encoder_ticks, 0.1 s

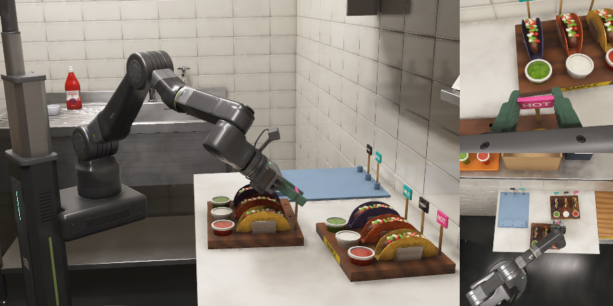R joints 87 60 36 47 56 -68, 192 -803 106, 63 -47 -62, -59 -81 1, 39. Torso joints 418. Base. Camera -702 -1663 561, 60 75 -27, 78 -63 -2
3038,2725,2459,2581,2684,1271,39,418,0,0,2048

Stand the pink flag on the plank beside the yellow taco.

3035,2729,2460,2574,2678,1271,30,418,0,0,2048
